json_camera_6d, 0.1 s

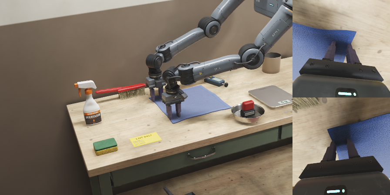R 58 3 1931, 8 90 42, 93 -22 30, 36. L 134 86 1740, 9 90 42, -93 23 -30, 36. Camera 843, -8 -90 -42
{"right": {"position": [0.058, 0.003, 1.931], "rotation": [-0.366, -0.368, 0.855, 0.927, -0.223, 0.301], "gripper": 0.036}, "left": {"position": [0.134, 0.086, 1.740], "rotation": [0.365, 0.367, -0.855, -0.927, 0.228, -0.298], "gripper": 0.036}}

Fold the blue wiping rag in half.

{"right": {"position": [0.059, 0.006, 1.933], "rotation": [-0.365, -0.369, 0.855, 0.927, -0.223, 0.300], "gripper": 0.036}, "left": {"position": [0.136, 0.089, 1.741], "rotation": [0.365, 0.367, -0.855, -0.927, 0.228, -0.298], "gripper": 0.036}}
